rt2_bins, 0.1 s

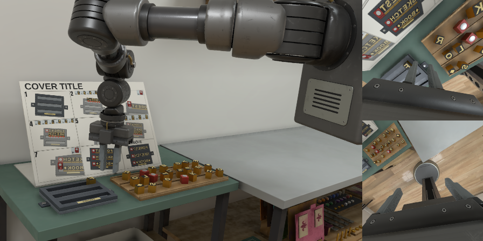R 317 8 451, 0 0 -100, 0 -100 0, 110. L 482 484 64, 0 0 -100, -57 -82 0, 26. Camera -509 710 430, 90 -39 -21, -37 -92 10

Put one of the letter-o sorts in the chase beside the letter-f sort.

0 128 128 128 128 128 128 0 127 117 128 128 128 163 195
